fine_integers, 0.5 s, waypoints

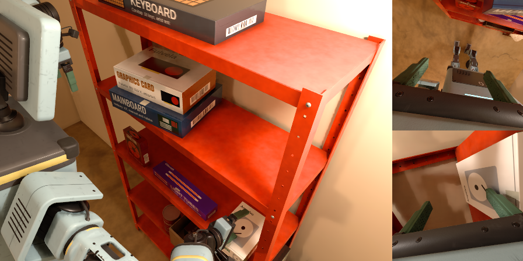R 455 -476 935, 92 -10 -39, -39 4 -92, 107. L 258 145 1337, 0 0 -100, 0 -100 0, 110. Camera -6 -733 1822, 53 53 -66, 70 -71 -1
45456,-47600,93511,-14264,15918,-10559,10738,25771,14477,133660,31404,-10,3,11000

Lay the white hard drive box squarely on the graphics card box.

43423,-47042,92740,-14359,16025,-10397,10996,25796,14369,133735,31414,4,6,11000
